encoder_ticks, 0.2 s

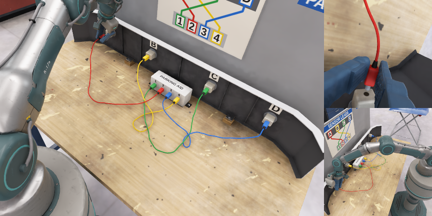R joints -27 65 51 26 54 14, 694 440 941, 1 41 -91, 2 91 41, 15. Torso joints 243. Base. Camera 27 -359 1594, 57 35 -75, 60 -80 9
1739,2790,2633,2348,2659,2209,15,243,0,0,2048

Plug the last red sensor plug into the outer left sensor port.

1740,2796,2622,2346,2665,2211,0,243,0,0,2048
